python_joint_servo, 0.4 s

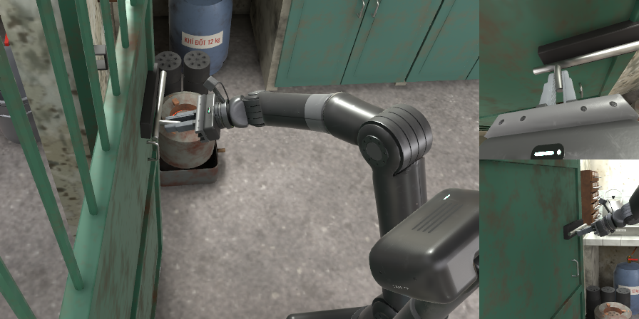R joints -25 25 5 107 97 46 53, 551 465 1047, 14 92 -37, 99 -15 0, 14. Camera -313 511 2128, 56 -15 -81, -13 -99 9
arm.servo_j([-0.443, 0.430, 0.080, 1.868, 1.693, 0.805, 0.917])
arm.gripper.move(0.014)

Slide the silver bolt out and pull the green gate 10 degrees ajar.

arm.servo_j([-0.424, 0.395, 0.073, 1.922, 1.707, 0.808, 0.902])
arm.gripper.move(0.040)
